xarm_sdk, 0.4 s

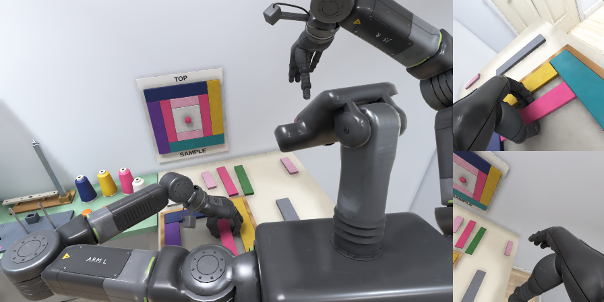R 437 -5 413, 0 0 -100, 100 0 0, 96, tips 15 -12 123, 21 106 124, 4 106 125, -13 107 122, -28 104 102. L 338 205 21, 1 -4 -100, -18 98 -4, 33, tips 15 -22 124, 24 -70 126, 7 -71 125, -10 -42 56, -22 -42 51. Base. Camera -177 178 640, 84 1 -55, -3 -100 -7
right.set_servo_cartesian([437.1, -5.0, 412.6, -179.8, 0.3, 90.0])
right.set_gripper_position(850)
right.move_thumb(14.9, -12.0, 123.1)
right.move_index(21.1, 105.6, 124.2)
right.move_middle(3.9, 106.3, 125.3)
right.move_ring(-12.6, 106.7, 121.6)
right.move_little(-28.2, 104.4, 102.2)
left.set_servo_cartesian([338.2, 205.2, 21.5, -177.9, 0.3, -169.4])
left.set_gripper_position(296)
left.move_thumb(14.8, -22.1, 124.0)
left.move_index(23.5, -70.4, 125.6)
left.move_middle(6.9, -70.5, 125.4)
left.move_ring(-9.7, -42.1, 55.9)
left.move_little(-22.0, -42.3, 50.9)
base.move(0.0, 0.0, 0.0)

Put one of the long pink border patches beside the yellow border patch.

right.set_servo_cartesian([437.0, -4.6, 412.6, -179.8, 0.3, 90.0])
left.set_servo_cartesian([338.0, 204.8, 26.9, -165.1, -0.2, -169.4])
left.set_gripper_position(351)
left.move_thumb(14.8, -19.1, 124.0)
left.move_index(23.6, -72.5, 125.6)
left.move_middle(6.9, -73.5, 125.4)
left.move_ring(-9.8, -42.3, 55.8)
left.move_little(-21.6, -42.3, 50.8)
base.move(0.1, 0.0, 0.0)
